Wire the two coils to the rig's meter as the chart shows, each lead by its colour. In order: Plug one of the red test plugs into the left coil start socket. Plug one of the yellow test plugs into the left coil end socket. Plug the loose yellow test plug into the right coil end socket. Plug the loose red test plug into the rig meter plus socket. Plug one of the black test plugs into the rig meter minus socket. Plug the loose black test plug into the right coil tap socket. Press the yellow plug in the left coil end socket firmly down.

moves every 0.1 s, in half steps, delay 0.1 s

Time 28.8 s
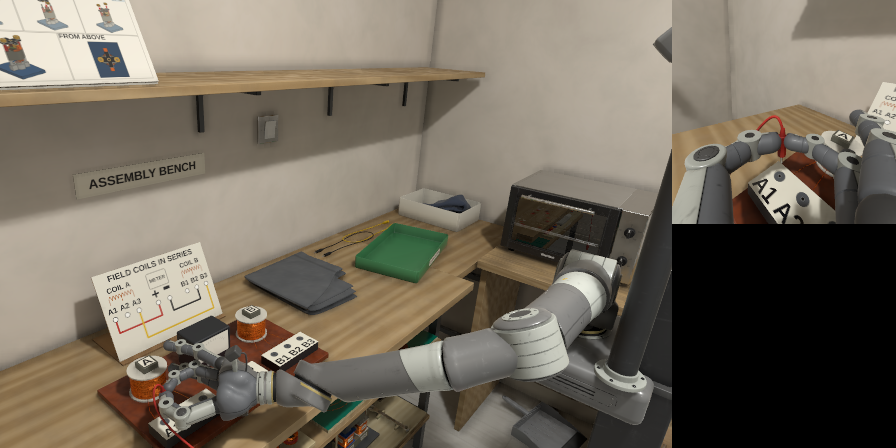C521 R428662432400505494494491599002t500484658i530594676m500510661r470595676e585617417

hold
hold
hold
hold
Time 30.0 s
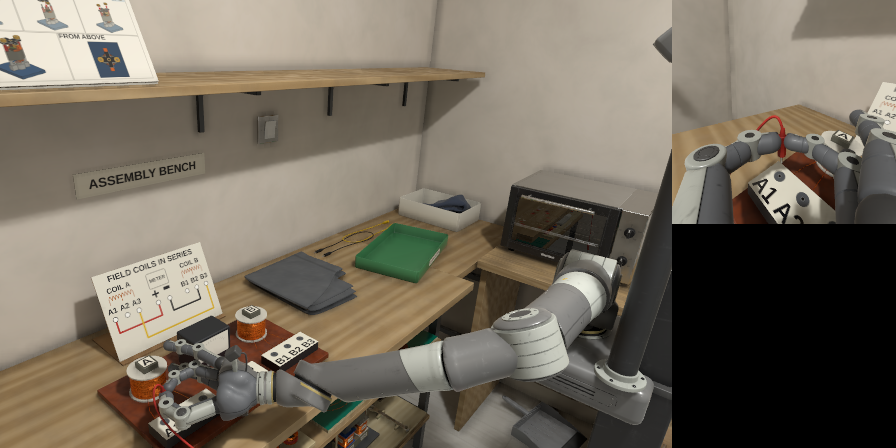C521 R428662432400505494494491599002t500484658i530594676m500510661r470595676e585617417

hold
hold
hold
hold
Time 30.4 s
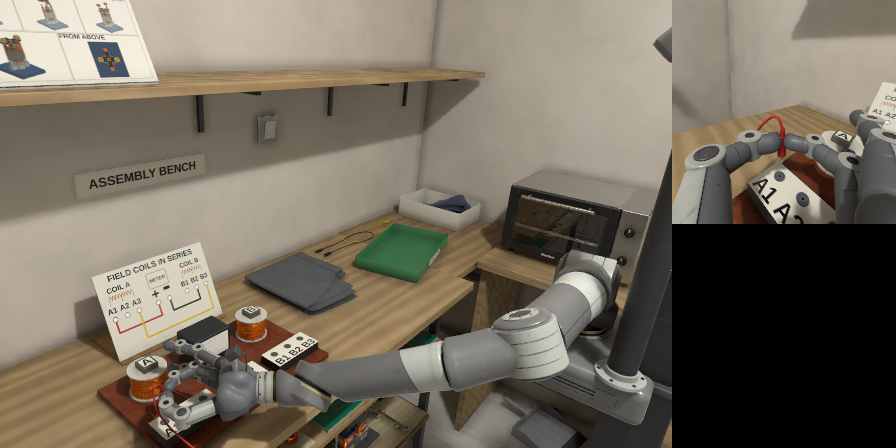C521 R428662432400505494494491599002t500484658i530594676m500510661r470595676e585617417

hold
hold
hold
hold
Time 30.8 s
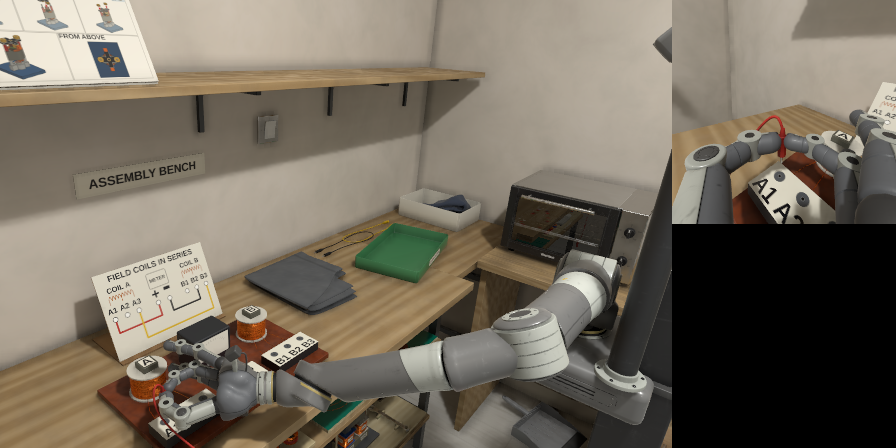C521 R428662432400505494494491599002t500484658i530594676m500510661r470595676e585617417

hold
hold
hold
hold
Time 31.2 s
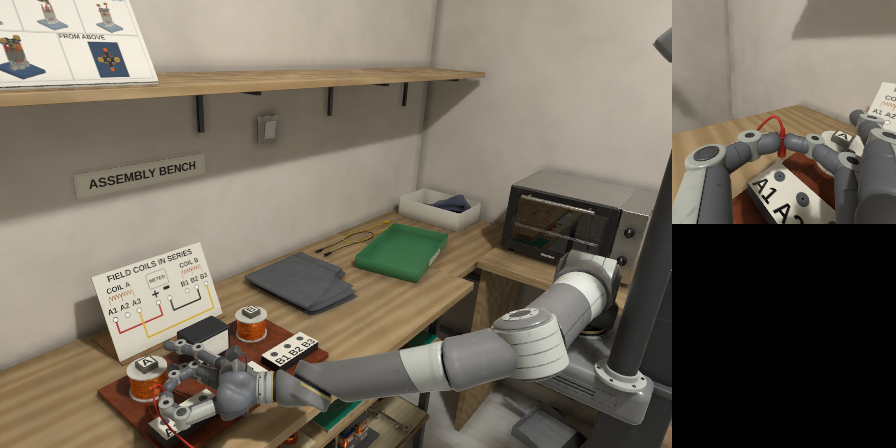C521 R428662432400505494494491599002t500484658i530594676m500510661r470595676e585617417

hold
hold
hold
hold
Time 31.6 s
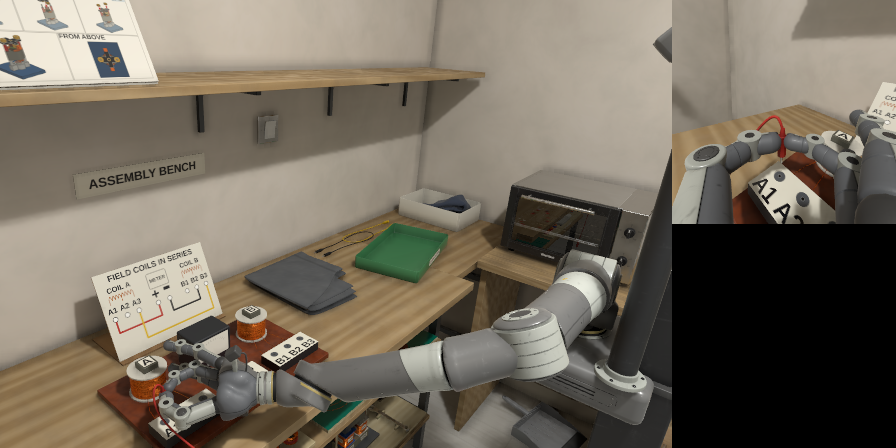C521 R428662432400505494494491599002t500484658i530594676m500510661r470595676e585617417

hold
hold
hold
hold
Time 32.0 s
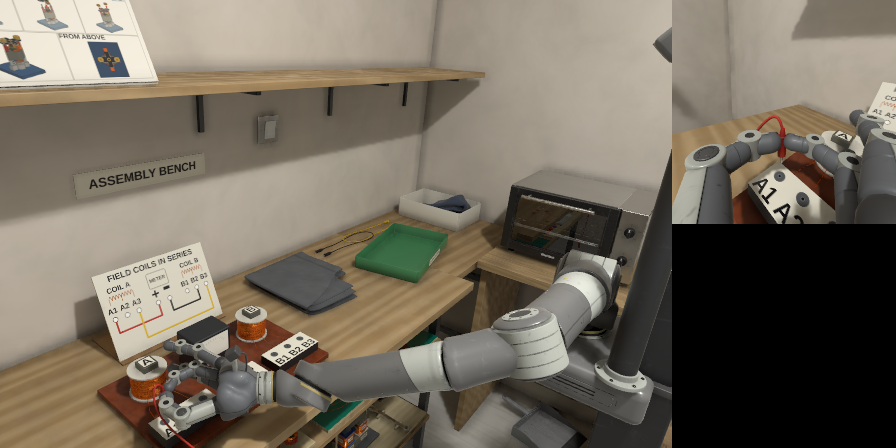C521 R428662432400505494494491599002t500484658i530594676m500510661r470595676e585617417

hold
hold
hold
hold
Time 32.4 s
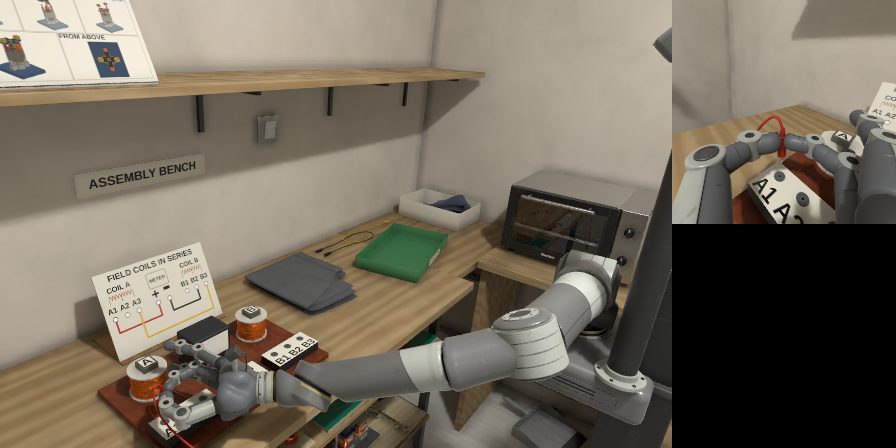C521 R428662432400505494494491599002t500484658i530594676m500510661r470595676e585617417

hold
hold
hold
hold
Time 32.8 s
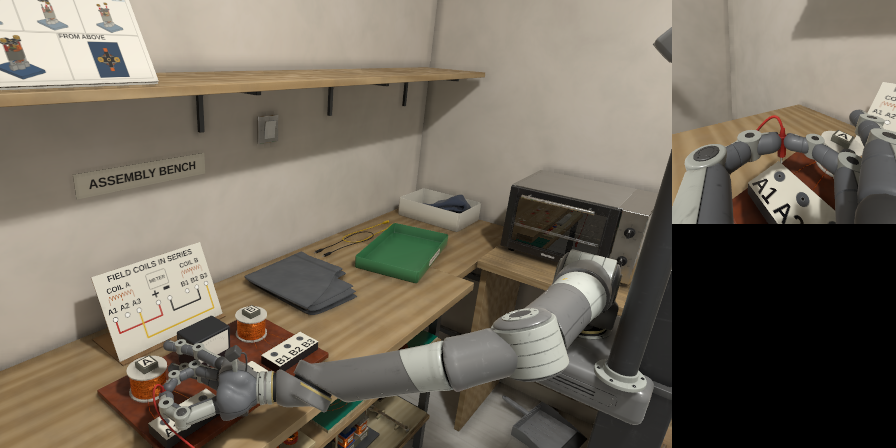C521 R428662432400505494494491599002t500484658i530594676m500510661r470595676e585617417

hold
hold
hold
hold
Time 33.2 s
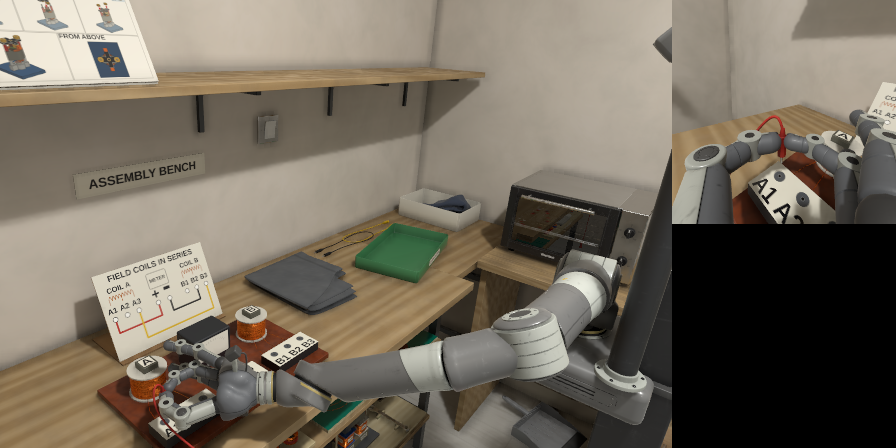C521 R428662432400505494494491599002t500484658i530594676m500510661r470595676e585617417

hold
hold
hold
hold
